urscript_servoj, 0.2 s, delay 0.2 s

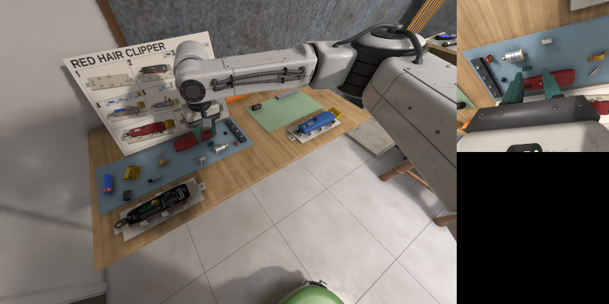R joints 39 87 -95 109 85 -86 70, 847 67 917, 0 0 -100, 0 100 0, 39. Torso joints 391. Base. Head -28 54. Camera 507 161 1302, 51 -27 -81, -47 -88 0
servoj([0.6886, 1.5140, -1.6639, 1.9044, 1.4908, -1.5006, 1.2218])
rq_move(149)
set_torso([0.391])
set_base([0.000, 0.000, 0.0000])
set_head([-0.4882, 0.9504])

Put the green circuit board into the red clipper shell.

servoj([0.6988, 1.4946, -1.7010, 1.8638, 1.4575, -1.4709, 1.1787])
set_torso([0.389])
set_base([0.000, 0.000, -0.0005])
